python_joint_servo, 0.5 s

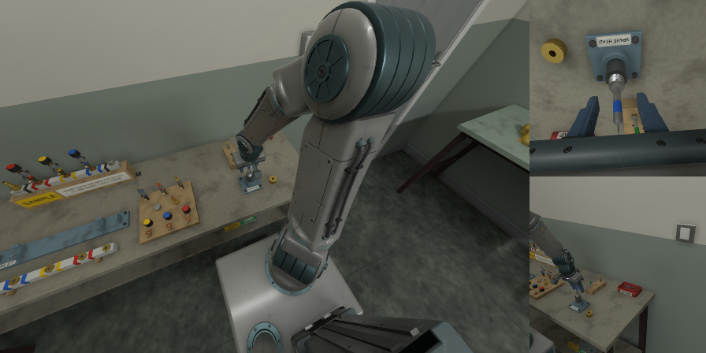R joints 53 10 57 139 -29 18 28, 441 -1 110, 33 0 -95, 0 100 0, 49. Torso joints 511. Camera -9 120 664, 55 -24 -80, -40 -92 0
arm.servo_j([0.931, 0.174, 0.987, 2.428, -0.506, 0.318, 0.486])
arm.gripper.move(0.049)
torso.move(0.511)

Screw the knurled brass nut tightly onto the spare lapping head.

arm.servo_j([1.122, 0.105, 1.161, 2.426, -0.298, 0.355, 0.286])
arm.gripper.move(0.052)
